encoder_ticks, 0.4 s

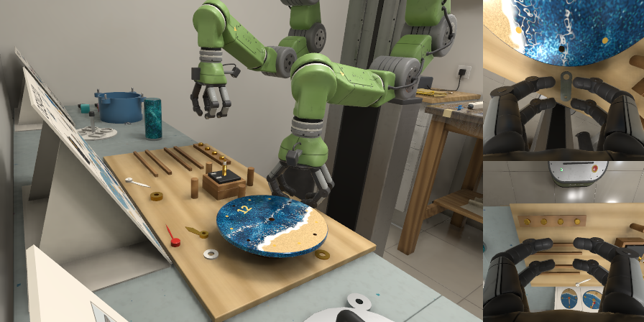R joints -12 -25 76 66 111 158 33, 444 -119 136, 0 0 -100, 0 100 0, 27, tips 18 -22 131, 18 21 131, -18 21 131, -18 -21 131. L joints 5 -37 78 55 41 -120 154, 424 229 29, -1 0 -100, 48 -88 0, 23, tips 18 20 131, 18 -19 131, -18 -19 131, -18 19 131. Torso joints 730. Base. Camera 880 660 340, -54 -76 -35, -83 56 6
1910,1764,2907,2798,3312,3847,2427,27,18,-22,131,18,21,131,-18,21,131,-18,-21,131,2109,1629,2940,2679,2516,680,3801,23,18,20,131,18,-19,131,-18,-19,131,-18,19,131,730,0,0,2048

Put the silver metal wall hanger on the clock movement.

1910,1764,2907,2798,3312,3847,2427,27,18,-22,131,18,21,131,-18,21,131,-18,-21,131,2097,1623,2920,2687,2495,717,3800,23,18,20,131,18,-19,131,-18,-19,131,-18,19,131,730,0,0,2048
